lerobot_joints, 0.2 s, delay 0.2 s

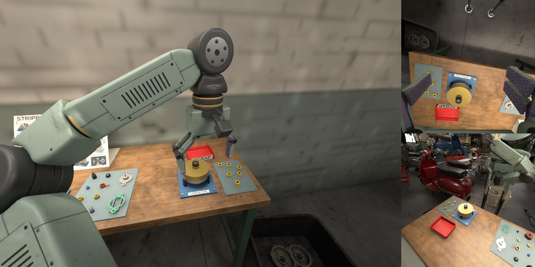R joints -36 116 49 108 49 115 89, 515 -156 278, 0 0 -100, 0 100 0, 120. Torso joints 553. Base. Head -21 27. Camera 241 -33 512, 83 -33 -45, -36 -93 0
{"j1.pos": -35.8, "j2.pos": 116.4, "j3.pos": 49.5, "j4.pos": 107.5, "j5.pos": 48.7, "j6.pos": 114.9, "j7.pos": 88.9, "grip.pos": 100, "t1.pos": 552.5, "forward.pos": 0.0, "left.pos": 0.0, "turn_left.pos": 0.0, "pan.pos": -21.4, "tilt.pos": 26.7}

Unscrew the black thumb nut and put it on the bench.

{"j1.pos": -35.6, "j2.pos": 116.2, "j3.pos": 50.0, "j4.pos": 107.3, "j5.pos": 49.0, "j6.pos": 114.9, "j7.pos": 89.2, "grip.pos": 100, "t1.pos": 552.5, "forward.pos": 12.2, "left.pos": -0.5, "turn_left.pos": -1.4, "pan.pos": -21.4, "tilt.pos": 26.7}
